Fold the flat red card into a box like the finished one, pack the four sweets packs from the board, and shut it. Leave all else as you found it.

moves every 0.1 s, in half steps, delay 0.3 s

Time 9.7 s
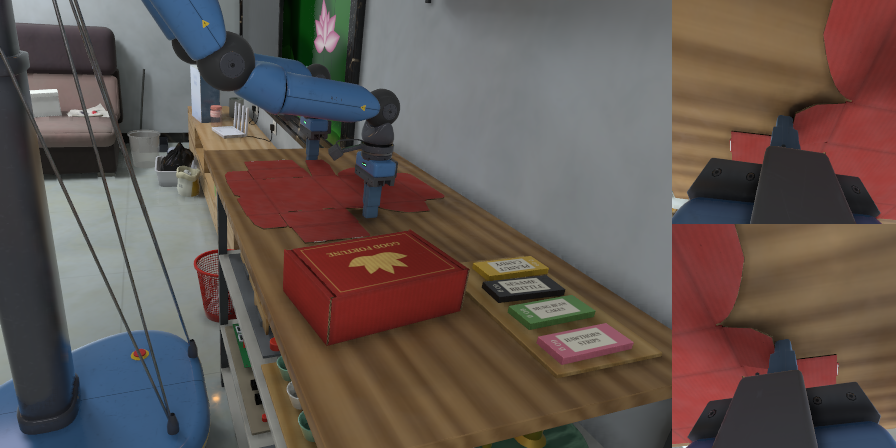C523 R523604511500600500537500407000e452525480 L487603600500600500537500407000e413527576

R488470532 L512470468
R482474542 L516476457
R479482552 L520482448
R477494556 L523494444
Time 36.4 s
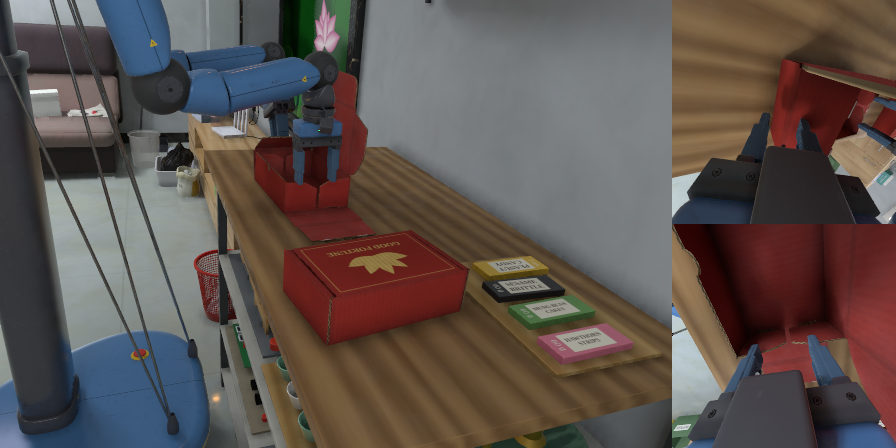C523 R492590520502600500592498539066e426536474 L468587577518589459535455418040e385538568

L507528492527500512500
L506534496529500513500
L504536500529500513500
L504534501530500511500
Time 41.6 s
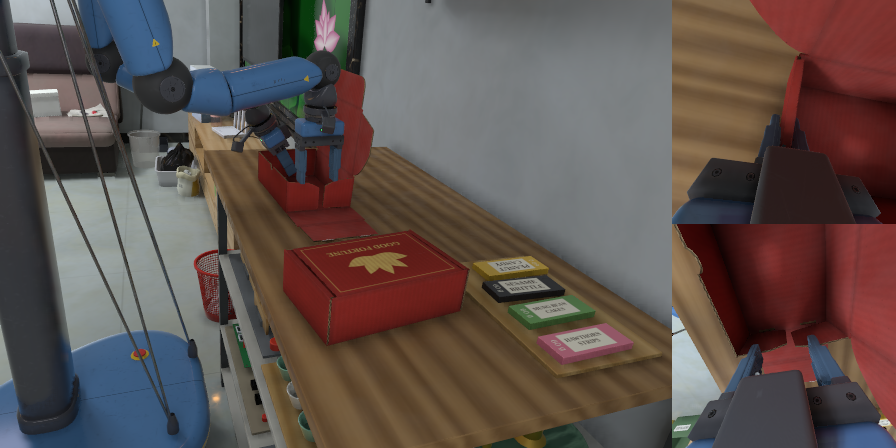C523 R492589520502600501592498539066e427536474 L475603575548585522540502408021e370539561

L504534512516500502500
L507534511511498500510
L507536511507496498506
hold
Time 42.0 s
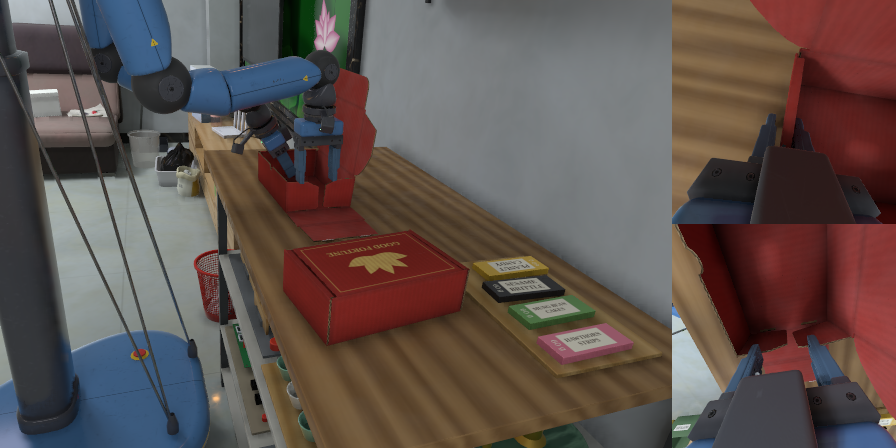C523 R492589520501600500592498539065e427536474 L475603576544585528538511408021e371539561

L507538511508494496500
hold
hold
hold
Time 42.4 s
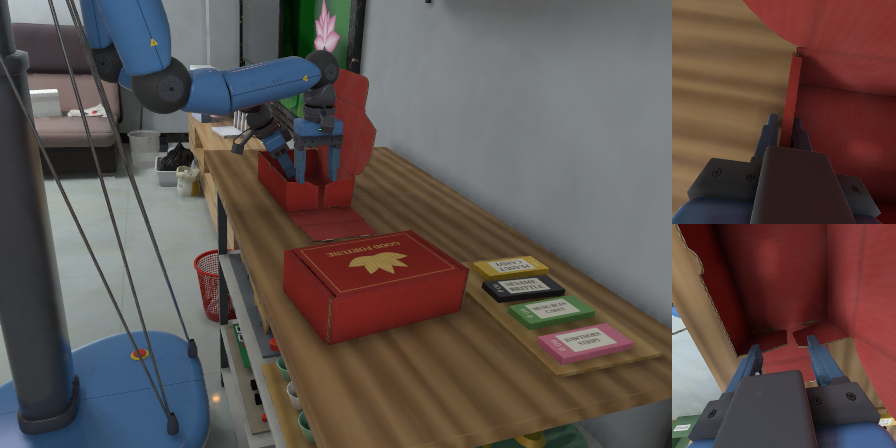C523 R492589520502600501592498539065e427536474 L475604576544585528537512408021e371539561

hold
R508474496500508500475 L509530505498496493485
R512442490499516502500 L510522502489496489500
R520450482499524502500 L507518503490496488500
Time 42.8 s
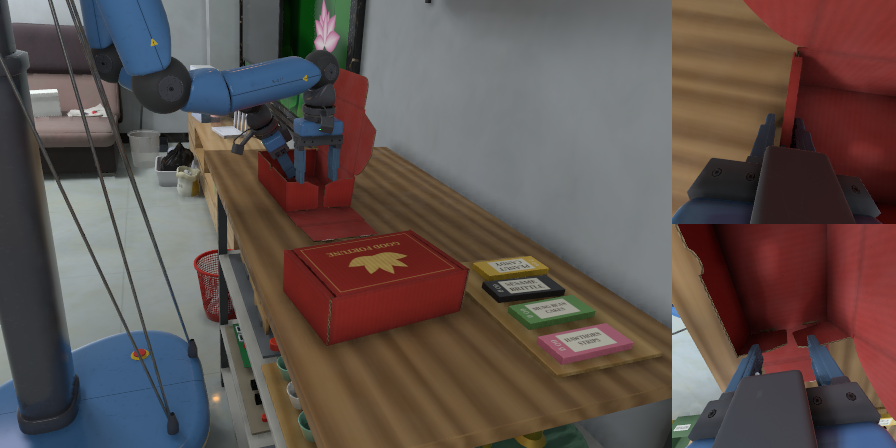C523 R492589520502600501592498539065e427536474 L475604576544585529537512408026e371539561

R520478475499532502500 L507514503493498489500
R519494471501536503500 L505514504499500491500
R520498469501536503500
R521500467499536502500 L505514504502500494496
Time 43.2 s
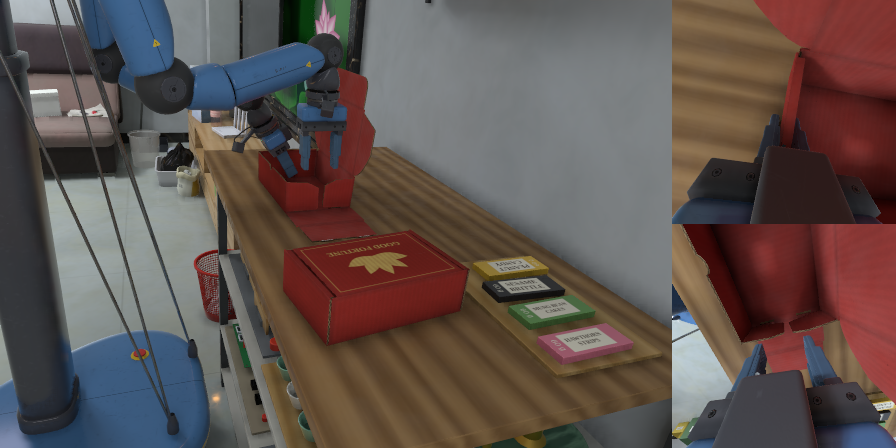C523 R494580517501600500596499529048e428536474 L475603575546586522539502408015e370539561

R521504465499536502500
R521508465499536502500
R522510463499536502500
R522512459499534502500
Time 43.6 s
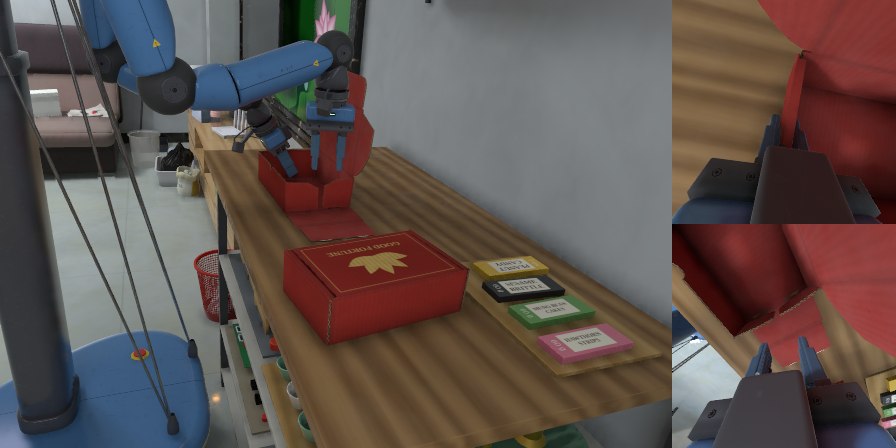C523 R498579510500600501600500502040e429536472 L475603575547586520539500408014e369539561

R522512457497534501500
R522514457498536499500
R524514458500536500500
R523516455500536500500
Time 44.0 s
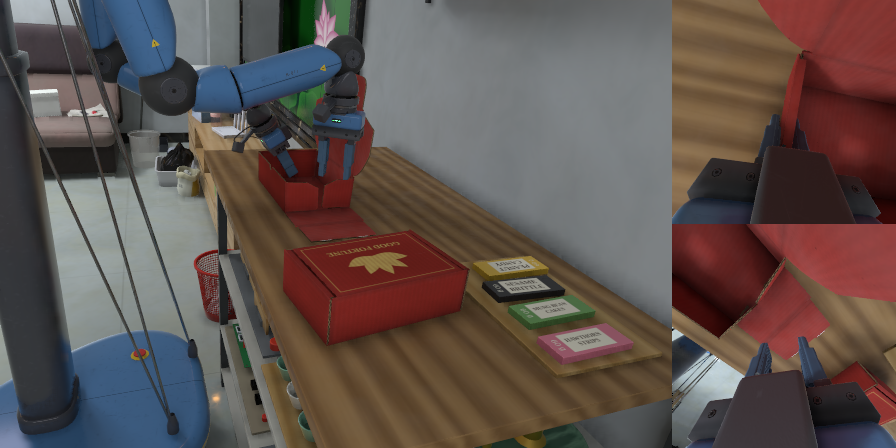C523 R503581500499600501596502472040e431535470 L475603575547586520539500408014e369539561

R523516455500536500500
R522518457500534500500
R524520460498534499500
R520524463498536499500
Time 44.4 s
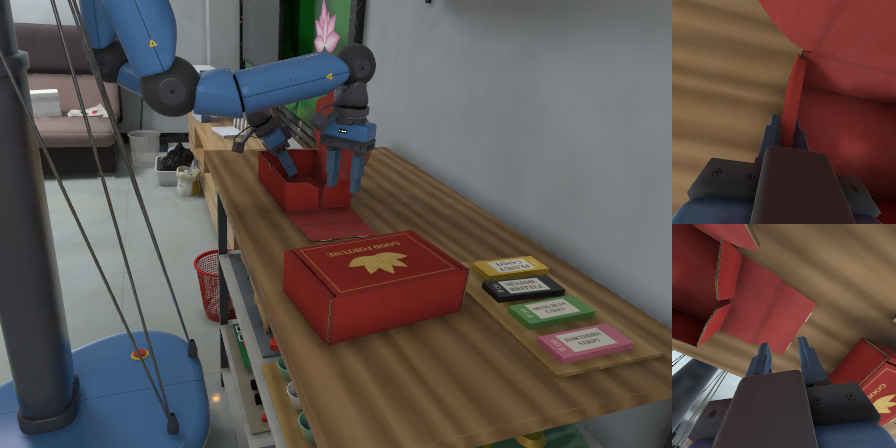C523 R507583492499600501586501449040e432535468 L475603575547586520539500408014e369539561

R518530468500536500500
R515540476500536500500
R511550481500536500500
R507556486500536500500
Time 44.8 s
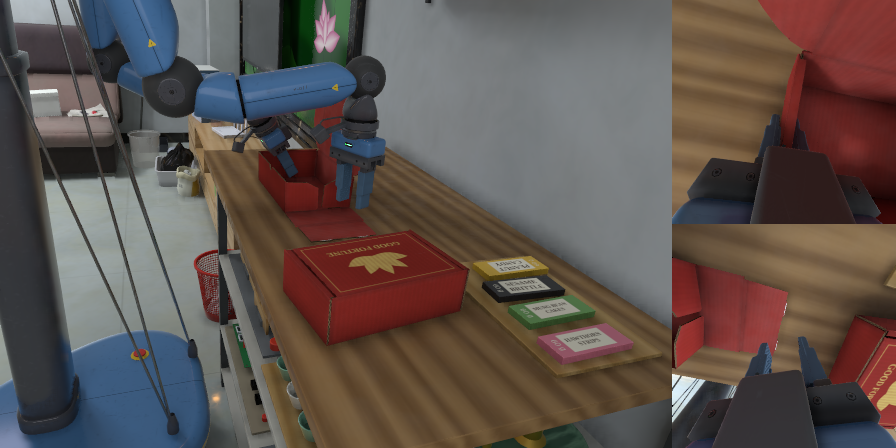C523 R511588482499600501569501428040e434535466 L475603575547586520539500408014e369539561

R506556489498532499500
R504536495498520499500
R503512499500506500500
hold
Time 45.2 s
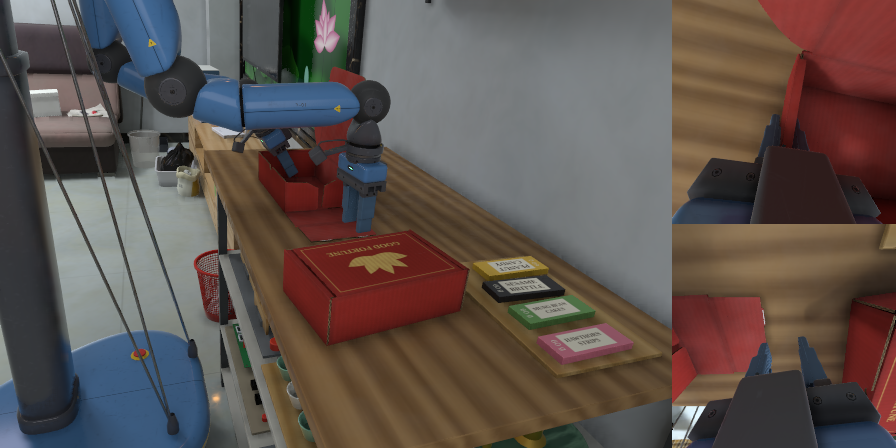C523 R513598477499600502547502412040e435535465 L475603575547586520539500408014e369539561

hold
hold
hold
hold
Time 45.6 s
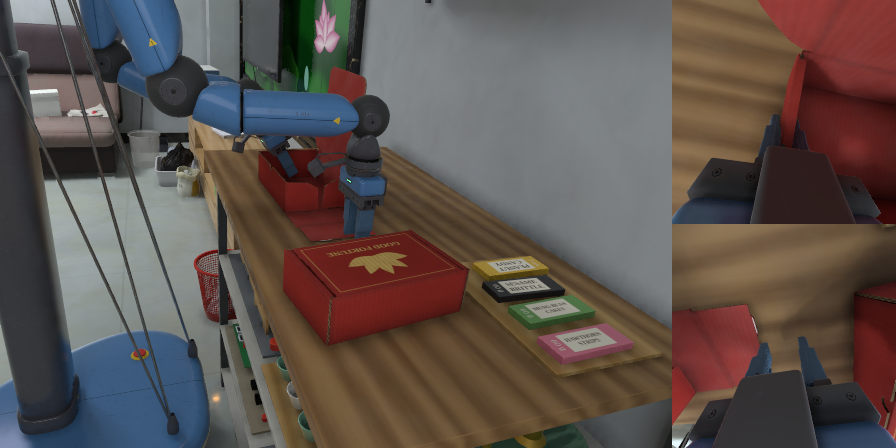C523 R514602476500600501539501408040e436534464 L475603575547586520539500408014e369539561

R502502505
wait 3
R494520504500502500500
R486536508
R487528512
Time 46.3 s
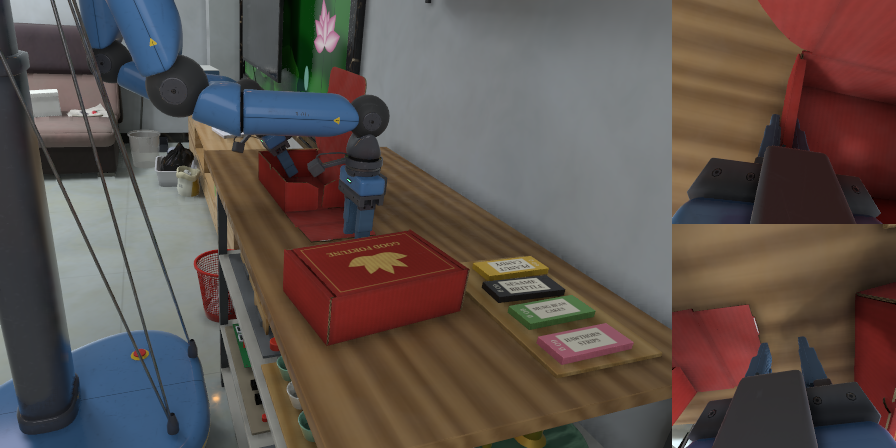C523 R514602477500600501539501408040e436534465 L475603575547586520539500408014e369539561

R494506515
R497488514
R497474514 L504514506502500494500
R496464518501500503500
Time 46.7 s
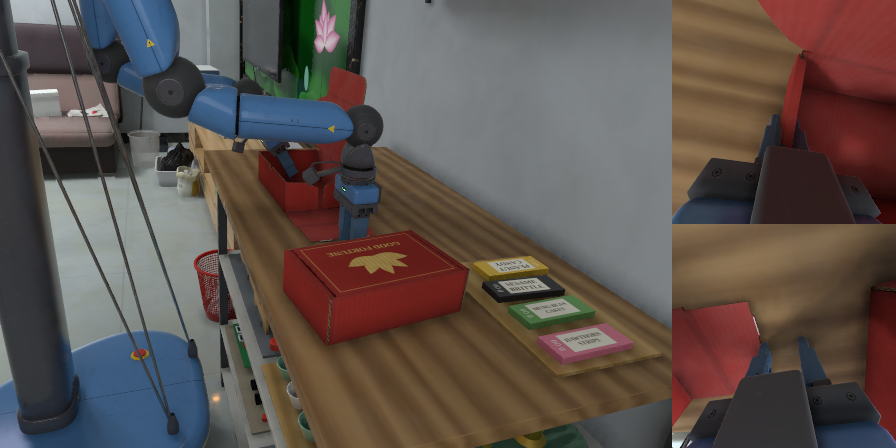C523 R512607478500600501538501408038e434535465 L475603575547586520539500408014e369539561

R492460522
R490460528
R489466530
R496486511
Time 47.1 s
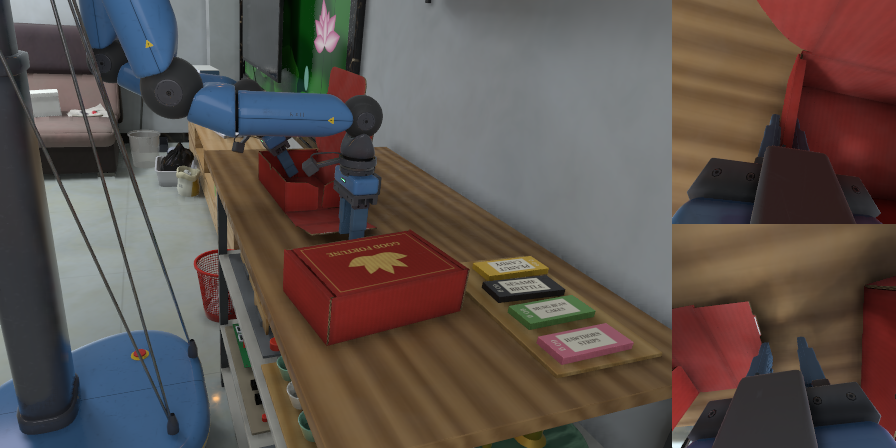C523 R511602479500600500538500407037e433535465 L475603575547586520539500408014e369539561

R507510488
R512542474
R514562475
R507554488
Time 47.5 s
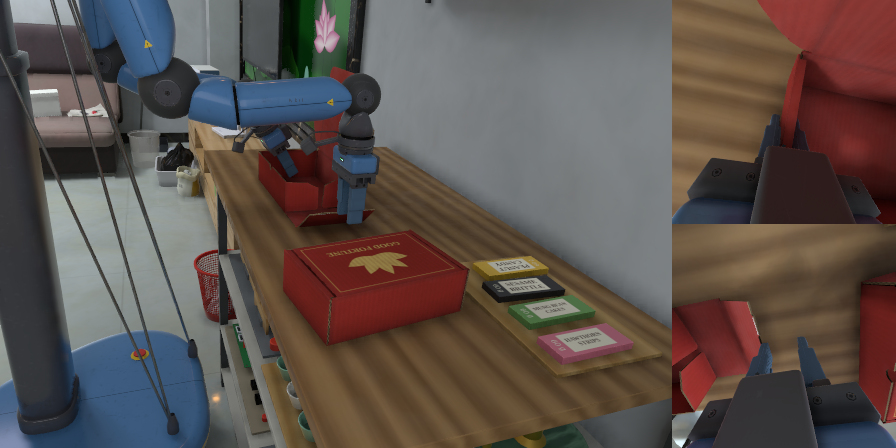C523 R510595482500600500538500407039e433535465 L475603575548586520539500408014e369539561

R502532501
R498512510 L502516505
R499496515
R497484514
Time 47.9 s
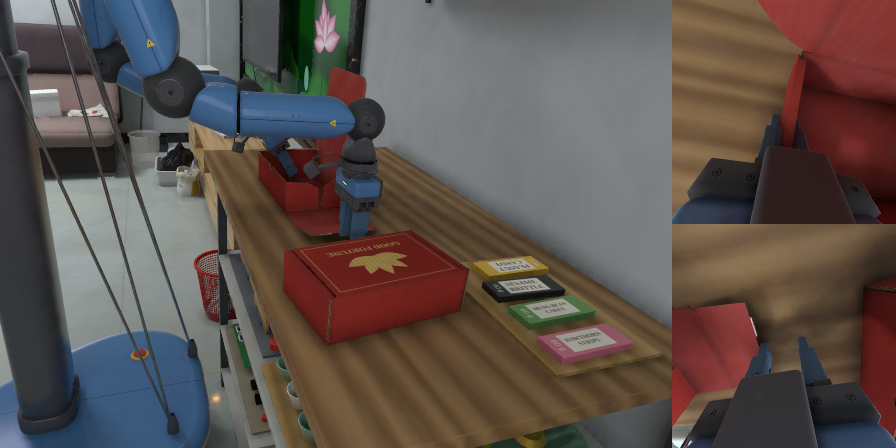C523 R512605478499600501538501408040e434535465 L475603575548586520539500408014e369539561

R496474516
R493468519
R491466524
R488468532
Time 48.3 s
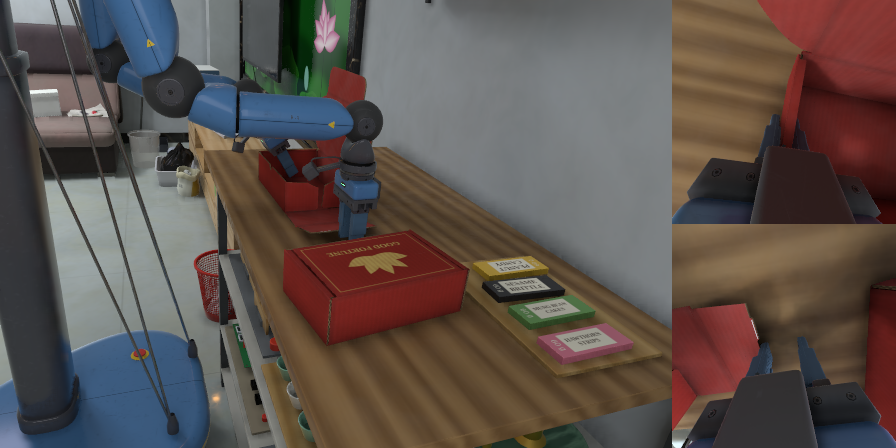C523 R511604479500600501538501407038e433535465 L476603575548586520539500408014e369539561

R485472539
R480476552
R476484566
R476496566
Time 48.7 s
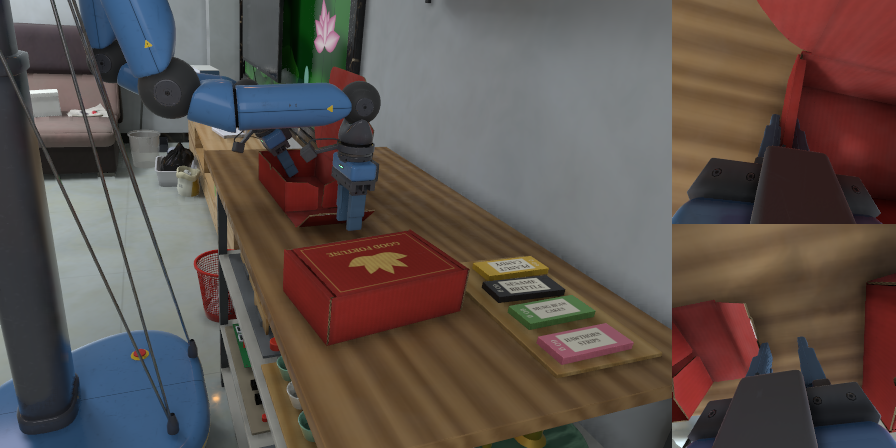C523 R510597483500600501538501407038e432536466 L476603575548586520539500408014e369539561

R478506560
R481516551
R487524536
R501528503
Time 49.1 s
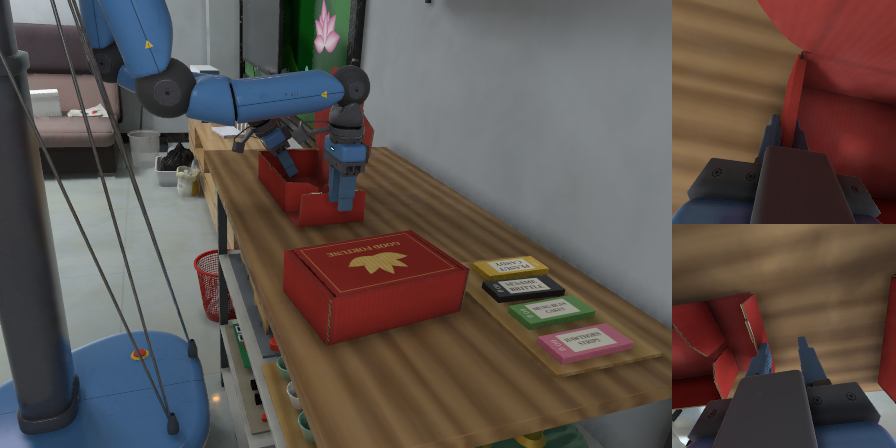C523 R504593497500600501538501407039e429536469 L475603575548586520539500408014e369539561

R516532470
R521540456
R518544462
R512540479
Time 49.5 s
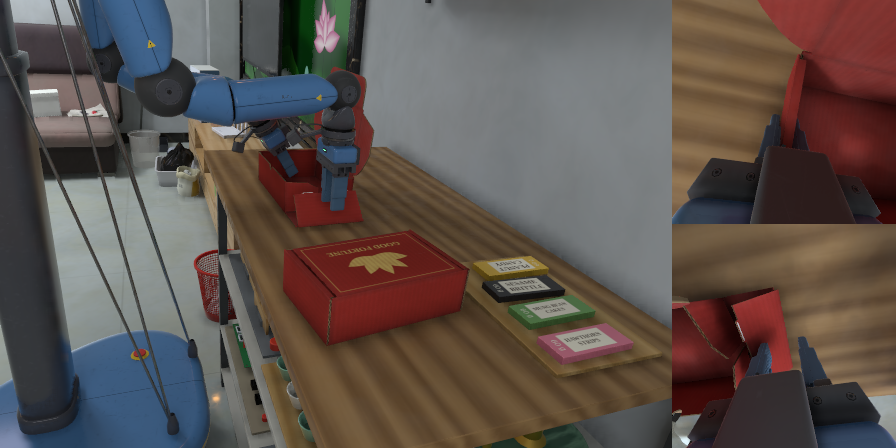C523 R502597501500600501538501408040e429536470 L475603575548586520539500408014e369539561

R505532493
R499516508
R496504516
R496490516
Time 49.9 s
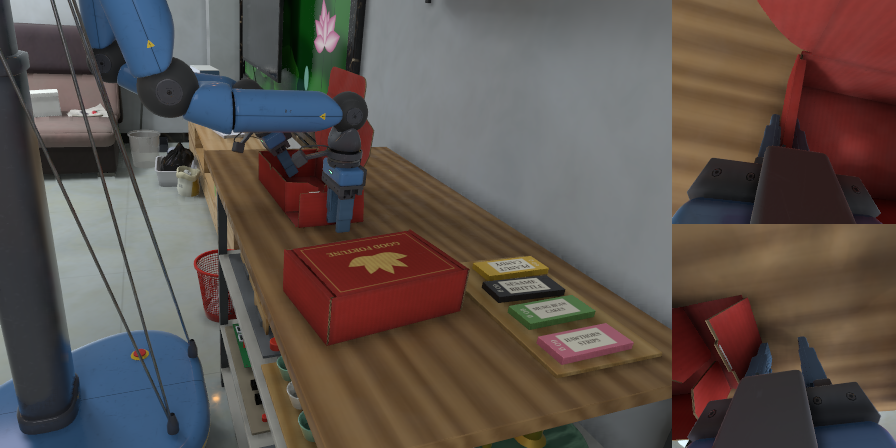C523 R505605494499600501538502407040e431536468 L476603575548586520539500408014e369539561

R498478512502500501500
R497472514507500503500
R496470518513500505500
R494468523519500507500
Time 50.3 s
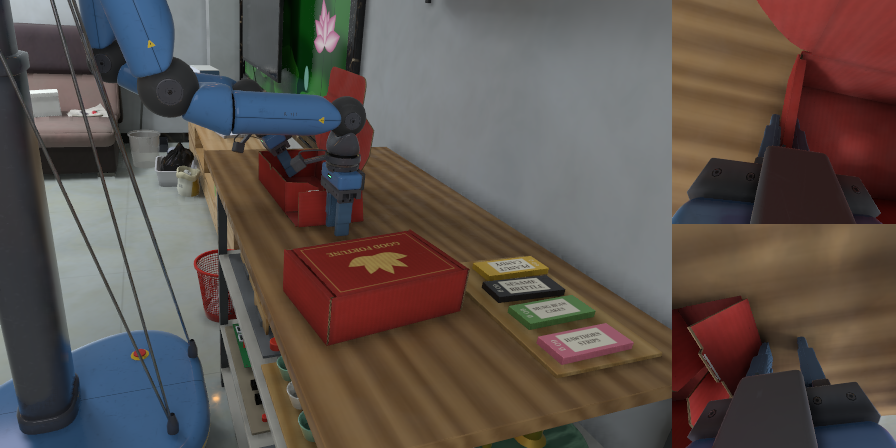C523 R505606495500600501538501407038e431536468 L476603575548586520539500408014e369539561

R491468529524498511500
R487472534527500512500
R485478539527500512500
R483482545527498512500
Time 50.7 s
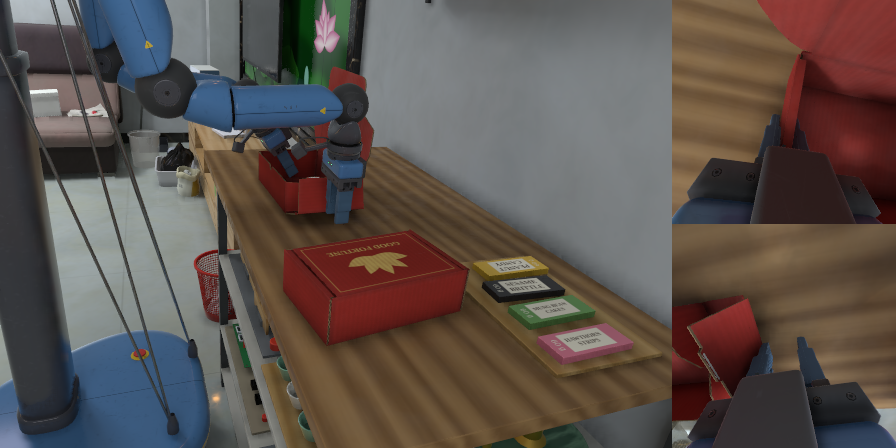C523 R504599497497600509537509408037e430536468 L476603575548586520539500408014e369539561

R485484546526500512500
R485488546524500511500
R486488544522500508500
R492476527517500506500
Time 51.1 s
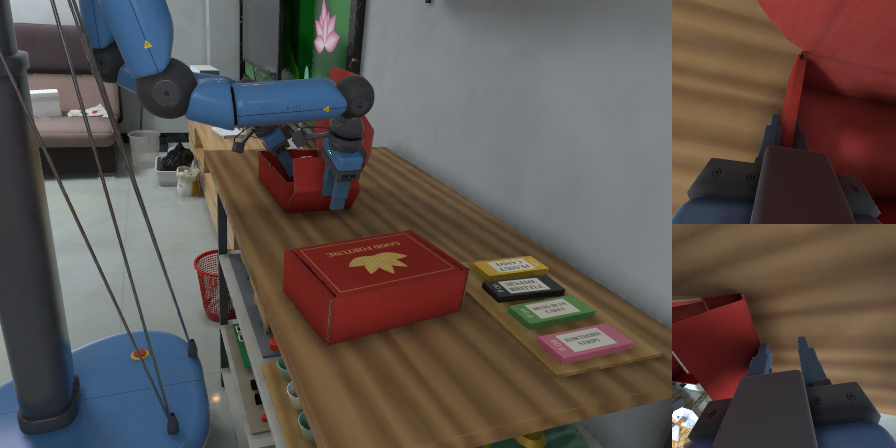C523 R501593504489595528536530412039e431536467 L476603575548585520539500408014e369539561

R497466514511500504500
R492478527504500501500
R484502549496500499500
R483516551489500496500
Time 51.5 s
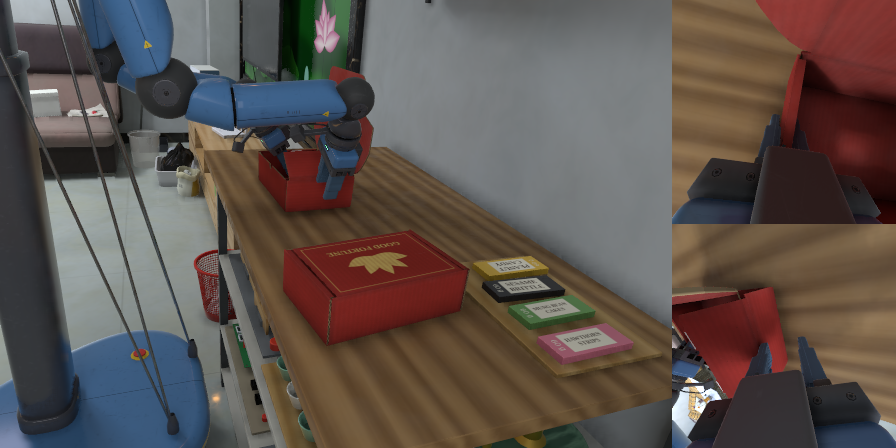C523 R498590512483589542534546418040e431536467 L475603575548585519539499408014e369539561

R488522538483500494500
R492524527478500492500
R496524518474500490500
R498526510472500490500
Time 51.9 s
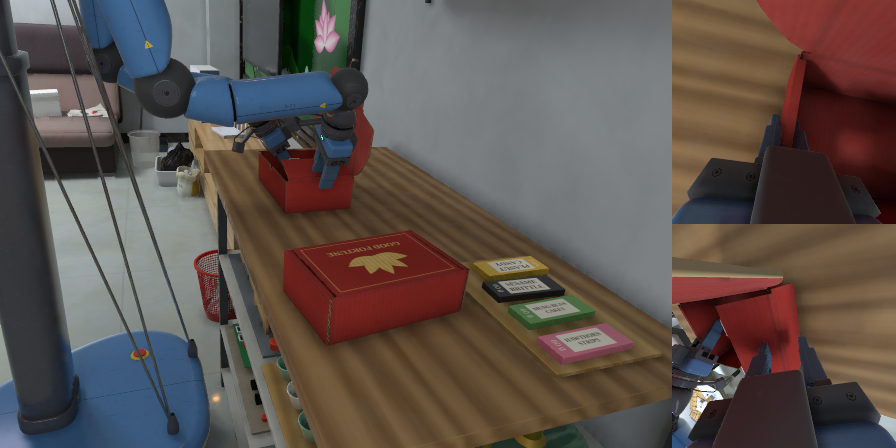C523 R495588520484590541534544417040e429536468 L476603575548585520539500408014e369539561

R500530506472500490500
R500532504470500489500
R503532503473500486500
R506526502485500477500
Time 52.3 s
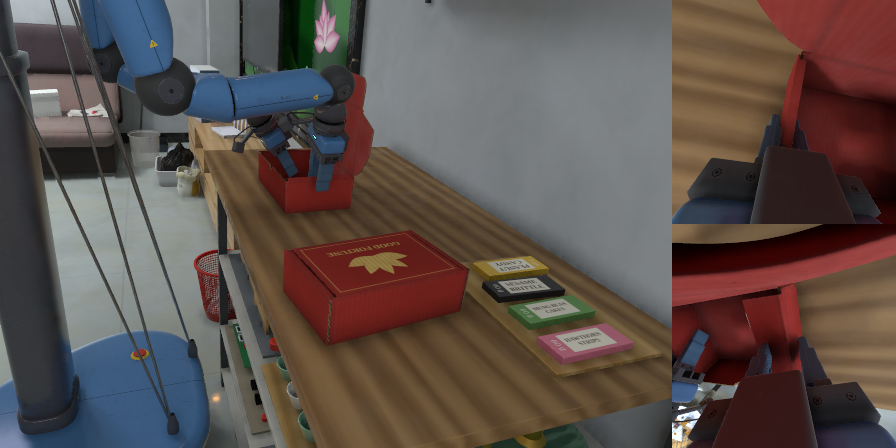C523 R493593524491597523537525410040e429536472 L476603575548585520539500408014e369539561

R508520501499502470500
R510516502509502465500
R512512502513500464500
R515508501513500466500
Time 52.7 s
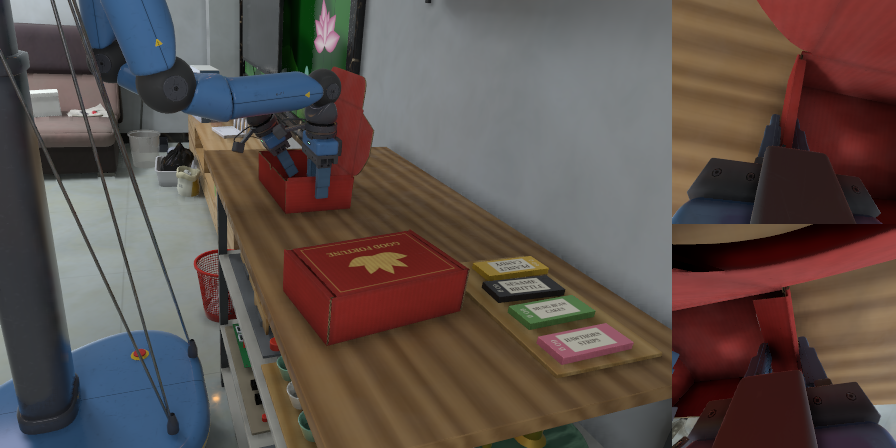C523 R494599524506600505538503408041e424537473 L476603575548585520539500408014e369539561

R516506497513500466500
R517506494515500465500
R517506489514500469500
R512506492507500481500
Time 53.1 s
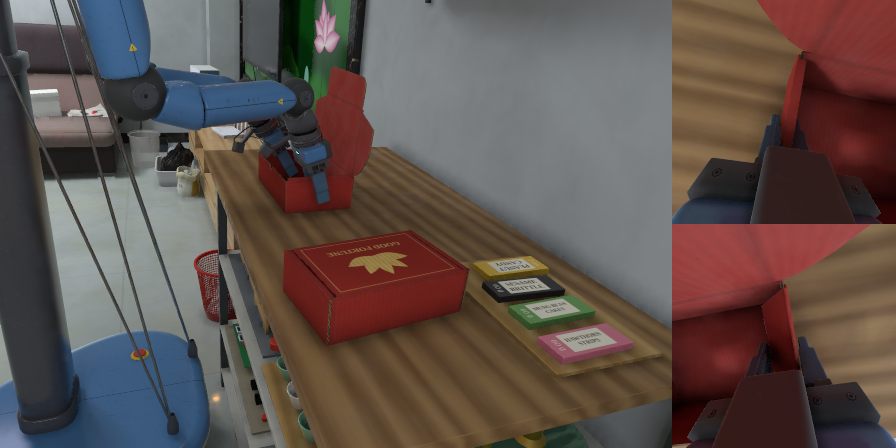C523 R496601524532594514538501407041e414539466 L476603575548585520539500408014e369539561

R508504495501500492500
hold
R507504498498500499467
hold
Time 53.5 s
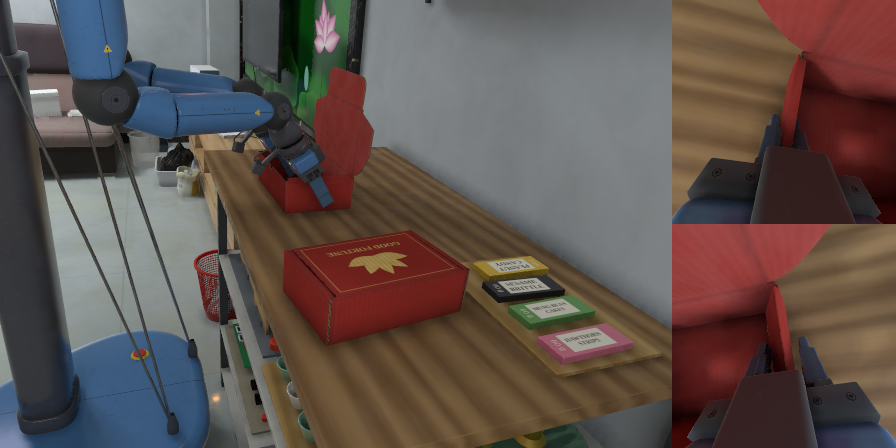C523 R497601523548585521539501408041e408539461 L476603575548585520539500408014e369539561

hold
hold
hold
hold
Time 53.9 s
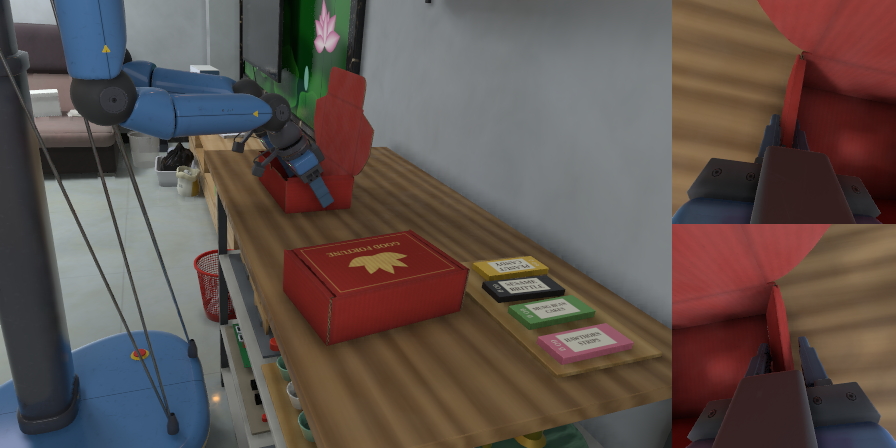C523 R497601523549584522539501408038e408539461 L476603575548585520539500408014e369539561

hold
hold
hold
hold
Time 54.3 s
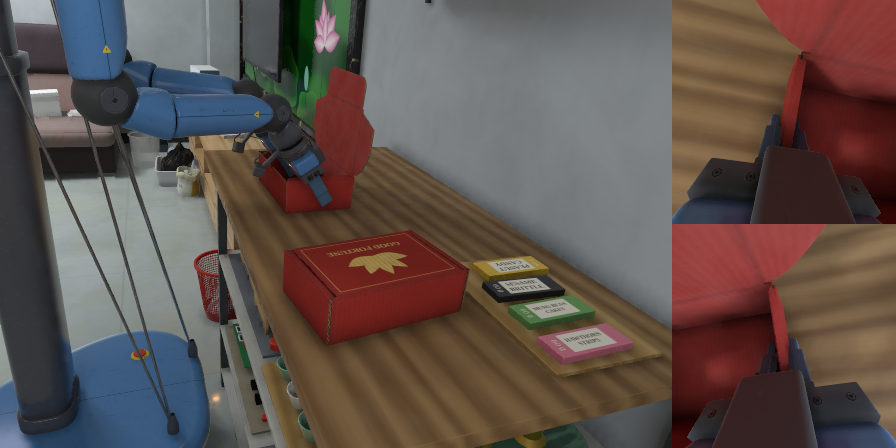C523 R498602522549585522539501408015e408539461 L476603575548585520539500408014e369539561

hold
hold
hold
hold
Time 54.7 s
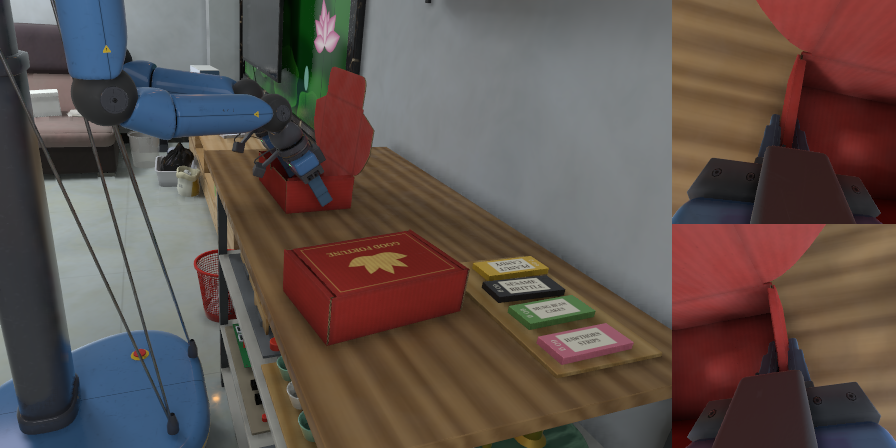C523 R498602522549585521538501408015e408539461 L476603575548585520539500408014e369539561

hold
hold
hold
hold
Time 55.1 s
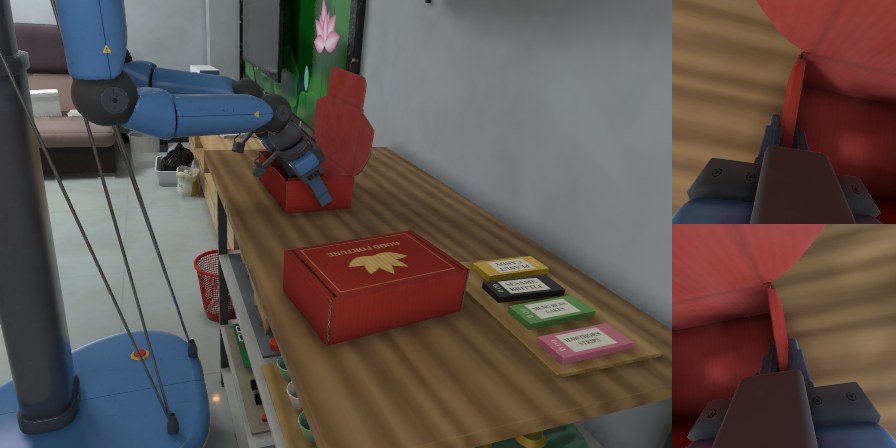C523 R498602522549585521538501408014e408539461 L476603575548585520539500408014e369539561

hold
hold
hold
R503510503
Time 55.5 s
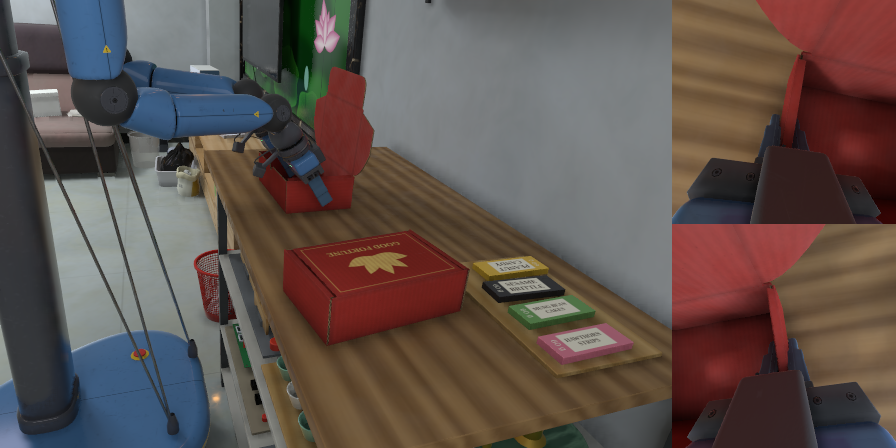C523 R498602522549585521538501408014e408539461 L476603575548585520539500408014e369539561

R505518504498500499500
R505526504
R507534505497500501500
R507536505
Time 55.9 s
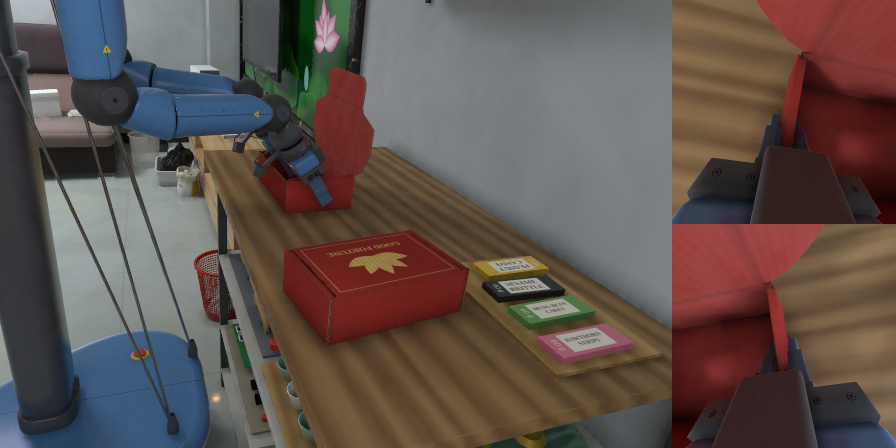C523 R498602522549584521539501408014e408539461 L476603575548585520539500408014e370539561

R507538505
hold
hold
hold
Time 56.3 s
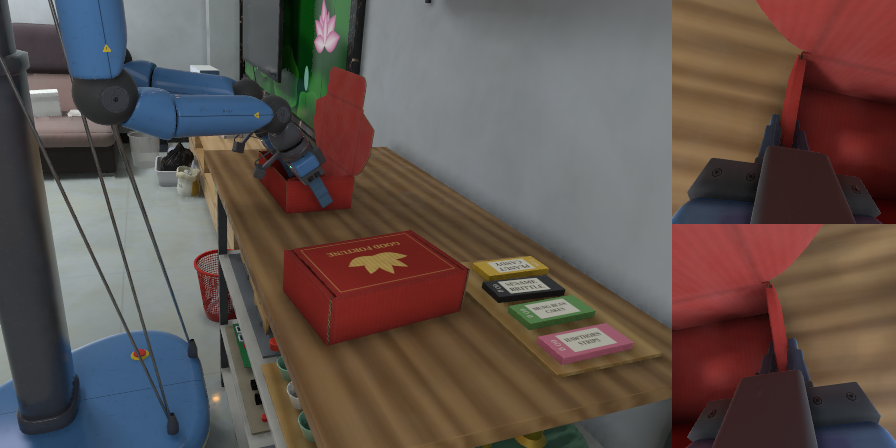C523 R498602522549585520538500408013e409539462 L476603575548585520539500408014e370539561

hold
hold
R509534503493500495510
R510536502488500493513
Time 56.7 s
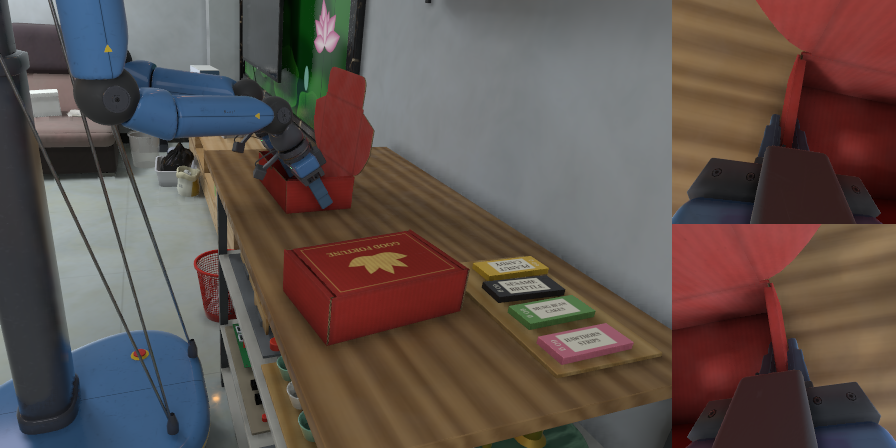C523 R498603522549585520538499407014e409539462 L476603575548585520539500408014e370539561

R511536500483500494500
R511538498482502491500
R514536503
R513538505
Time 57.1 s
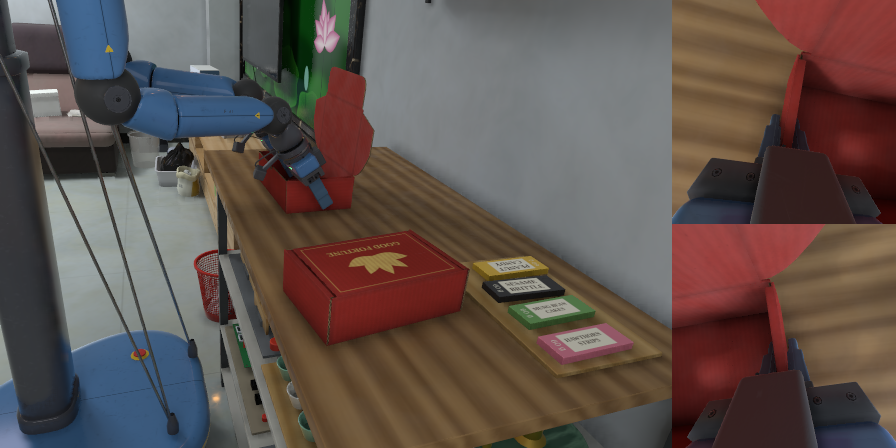C523 R498603522550585517539496408016e409539462 L476603575548585520539500408014e370539561

hold
hold
hold
R508522507508504496484 L502514505505502498500
